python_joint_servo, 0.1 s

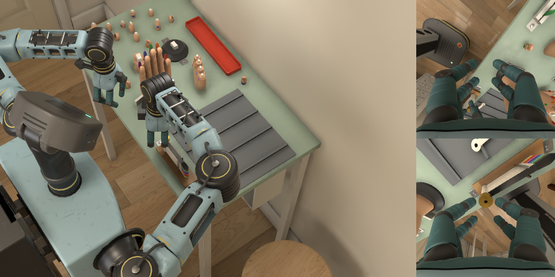R joints 92 -13 -97 75 98 -81 -149, 357 165 866, -7 4 -100, -56 -83 0, 31, tips 19 -23 131, 19 23 131, -19 23 131, -19 -23 131. L joints 121 97 -118 137 89 -94 -106, 319 335 900, 0 0 -100, 84 54 0, 23, tips 19 20 131, 19 -20 131, -19 -20 131, -19 19 131. Torso joints 627. Base. Camera -35 -615 2227, 31 43 -85, 80 -59 -1
right.servo_j([1.604, -0.226, -1.693, 1.310, 1.707, -1.412, -2.592])
right.gripper.move(0.031)
right.move_thumb(0.019, -0.023, 0.131)
right.move_index(0.019, 0.023, 0.131)
right.move_middle(-0.019, 0.023, 0.131)
right.move_ring(-0.019, -0.023, 0.131)
left.servo_j([2.107, 1.694, -2.059, 2.399, 1.556, -1.643, -1.847])
left.gripper.move(0.023)
left.move_thumb(0.019, 0.020, 0.131)
left.move_index(0.019, -0.020, 0.131)
left.move_middle(-0.019, -0.020, 0.131)
left.move_ring(-0.019, 0.019, 0.131)
torso.move(0.627)
base.move(0.000, 0.000, 0.000)

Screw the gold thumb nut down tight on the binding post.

right.servo_j([1.594, -0.223, -1.692, 1.312, 1.707, -1.419, -2.767])
right.move_index(0.019, 0.024, 0.131)
left.servo_j([2.105, 1.695, -2.061, 2.399, 1.554, -1.641, -1.847])
left.move_middle(-0.019, -0.019, 0.131)
